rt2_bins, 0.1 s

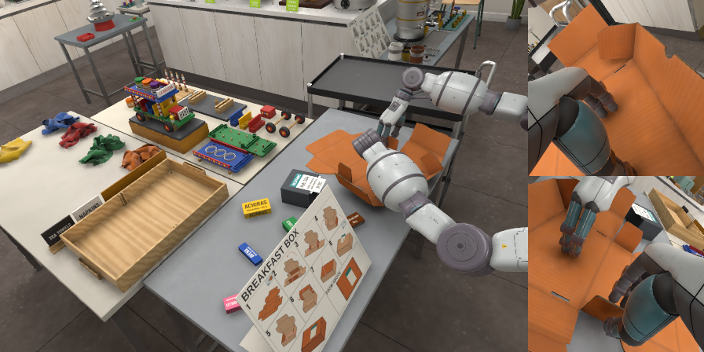R 942 -156 62, 1 4 -100, 22 97 4, 23, tips 21 36 153, 30 79 155, 6 80 154. L 850 23 23, 9 -2 -100, 16 99 -1, 91, tips 21 -2 153, 30 -113 154, 6 -113 155. Base. Camera 383 1021 959, 58 -50 -64, -72 -69 -11

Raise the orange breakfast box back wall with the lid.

0 128 128 128 128 128 128 224 128 128 128 128 127 128 128 127 128 128 128 126 129 127 127 65 128 128 128 128 128 128 128 128 128 128 128 128
